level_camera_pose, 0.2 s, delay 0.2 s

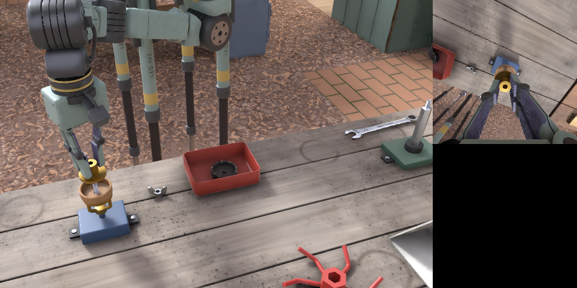R -219 477 579, 0 100 0, -75 0 -67, 20. Camera 648, 0 61 79, 100 0 0
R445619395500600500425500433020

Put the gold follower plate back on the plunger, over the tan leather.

R445620395500600500425500434000
